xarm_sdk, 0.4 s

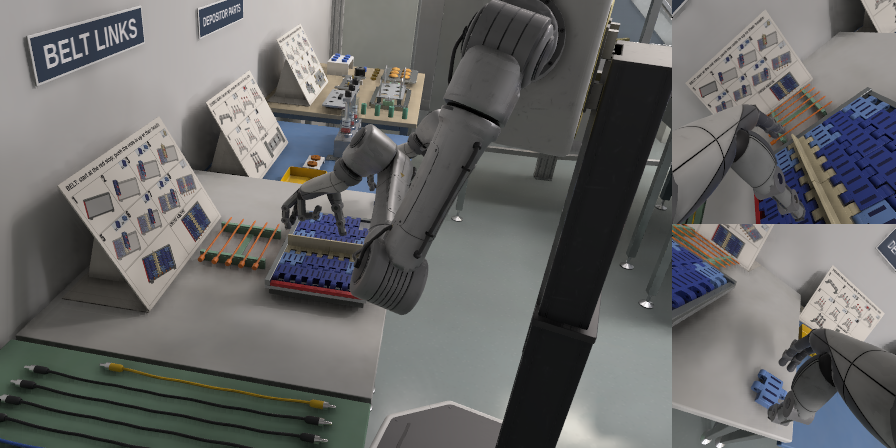R 414 -305 50, 5 0 -100, 99 12 5, 61, tips 12 12 134, 26 89 136, 7 89 135, -11 43 71. L 432 102 116, 0 0 -100, -96 -27 0, 104, tips 9 10 133, 26 -110 135, 7 -113 135, -11 -44 71. Base. Camera -55 1087 729, 36 -80 -48, -90 -44 6
right.set_servo_cartesian([414.4, -305.2, 50.1, 177.4, 0.2, 97.1])
right.set_gripper_position(500)
right.move_thumb(12.2, 11.9, 134.4)
right.move_index(26.1, 89.2, 135.6)
right.move_middle(7.1, 88.9, 135.2)
right.move_ring(-10.7, 43.4, 70.9)
left.set_servo_cartesian([431.6, 102.4, 116.2, 180.0, 0.0, -74.2])
left.set_gripper_position(850)
left.move_thumb(8.7, 10.3, 132.9)
left.move_index(25.5, -110.5, 135.5)
left.move_middle(7.3, -112.7, 135.3)
left.move_ring(-10.9, -43.6, 71.1)
base.move(0.0, 0.0, 0.0)

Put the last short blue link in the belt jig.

right.set_servo_cartesian([414.9, -305.0, 21.8, 177.6, -0.1, 97.1])
right.set_gripper_position(504)
right.move_thumb(12.0, 11.7, 134.4)
right.move_index(26.1, 89.4, 135.6)
right.move_middle(7.1, 89.0, 135.2)
right.move_ring(-10.8, 43.7, 70.2)
left.set_servo_cartesian([431.5, 102.6, 116.0, 179.9, 0.0, -74.2])
left.move_thumb(9.1, 10.6, 133.3)
left.move_index(25.7, -112.6, 135.3)
left.move_middle(7.2, -112.9, 135.3)
left.move_ring(-10.8, -43.5, 71.0)
